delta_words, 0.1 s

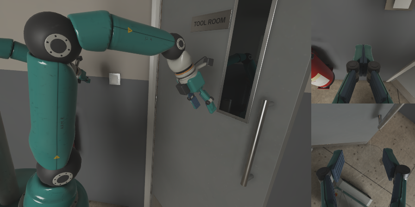R 175 175 540, 55 81 19, 47 -12 -87, 63. L -412 197 1019, 12 46 88, 99 1 -14, 0. Camera 1400, 2 30 95, 100 -5 0

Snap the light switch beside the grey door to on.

R right 40 down 8 near 12 tipaway 4 cw 7 tipright 4 close 3 L right 41 down 10 away 28 tipaway 9 tipright 2
